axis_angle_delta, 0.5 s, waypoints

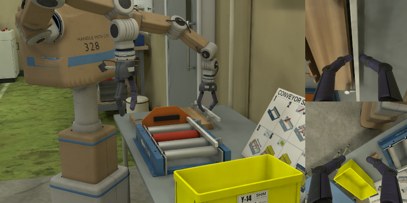R 387 -293 295, 0 0 -100, -8 100 0, 50, tips 0 -34 146, 0 33 146. L 314 597 57, -5 -4 -100, 77 64 -7, 16, tips 0 16 146, 0 -17 146. Base. Camera 1010 -1304 613, -45 86 -24, 89 46 -3

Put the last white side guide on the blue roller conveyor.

right position: 0.0 0.0 0.0; gripper: 5.0; thumb: 0.0 0.0 0.0; index: 0.0 0.0 0.0
left position: 0.0 0.0 0.0; gripper: 0.0; thumb: 0.0 -1.3 -0.4; index: 0.0 1.8 -0.6
base: 0.0 0.0 0.0
